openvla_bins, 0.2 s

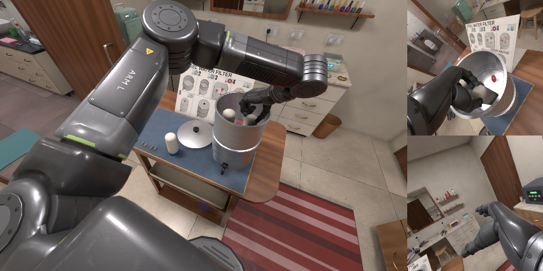R 490 91 65, -15 -52 84, 92 -38 -7, 96, tips 15 -12 123, 21 106 124, 4 106 125, -13 107 122, -28 104 102. L 173 -71 548, -1 65 76, 64 59 -50, 31, tips 14 -23 124, 23 -69 126, 6 -70 125, -10 -40 66, -21 -39 60. Base. Head 30 48. Camera 1473, 2 -66 -75

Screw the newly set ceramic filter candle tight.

127 128 127 128 128 128 255 128 128 128 128 128 128 128 128 128 128 128 128 128 128 128 127 129 128 127 177 182 80 128 128 128 128 128 128 128 128 128 128 128 128 128 128 128 128 128 128 128 128
